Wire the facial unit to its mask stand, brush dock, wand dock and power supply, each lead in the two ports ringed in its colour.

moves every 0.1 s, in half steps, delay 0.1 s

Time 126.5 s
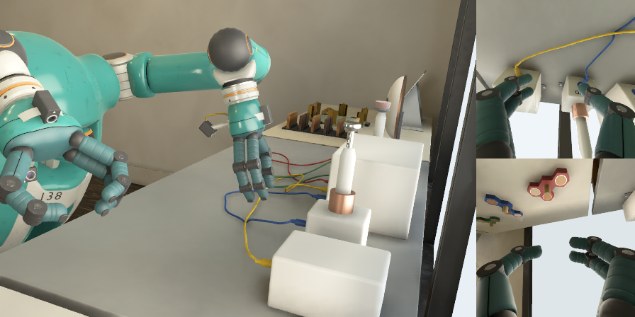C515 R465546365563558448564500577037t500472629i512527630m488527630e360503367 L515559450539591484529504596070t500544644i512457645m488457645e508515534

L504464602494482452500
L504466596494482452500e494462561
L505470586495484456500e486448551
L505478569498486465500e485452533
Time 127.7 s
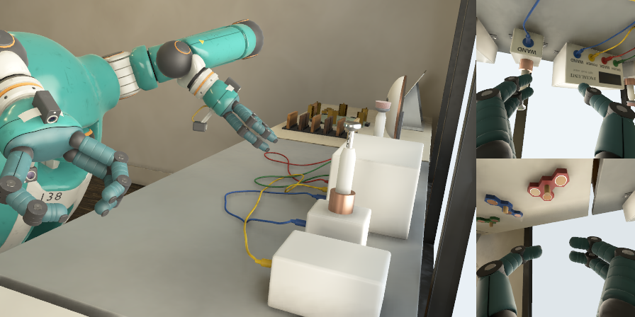C515 R465546365563558448564500577037t500472629i512527630m488527630e360503367 L518547481582557491511501599070t500544644i512457645m488457645e505502552

hold
hold
hold
hold
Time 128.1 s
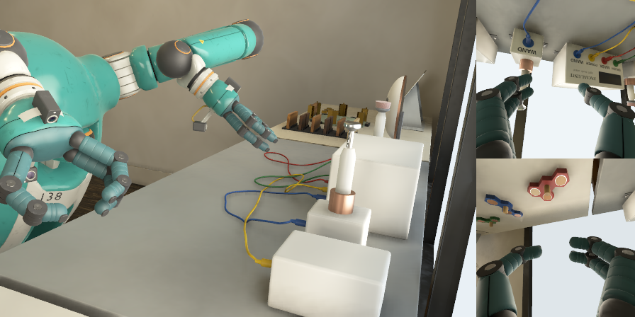C515 R465546365563558448564500577037t500472629i512527630m488527630e360503367 L518547481582557491511501599070t500544644i512457645m488457645e505502552

hold
hold
hold
hold
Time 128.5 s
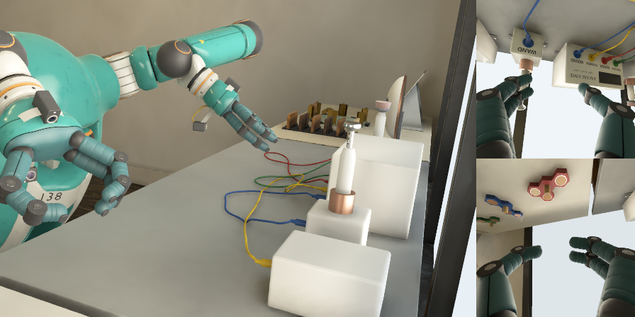C515 R465546365563558448564500577037t500472629i512527630m488527630e360503367 L518547481582557491511501599070t500544644i512457645m488457645e505502552

done
